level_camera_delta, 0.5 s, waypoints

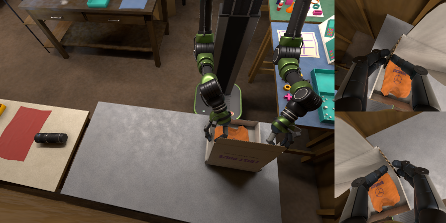R 141 837 298, -21 82 -54, -89 7 45, 14, tips 0 -14 145, 12 13 146, -12 22 148. L 412 838 247, -1 81 -58, -99 -7 -9, 3, tips 0 8 142, 12 -9 145, -12 -15 147. Base. Camera 1943, -8 88 47, 100 9 0

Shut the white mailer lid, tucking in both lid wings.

R505502503500481500494t500498500i500501500m500483497 L494501505500519499501t500505503i500500500m500507498 B500500500
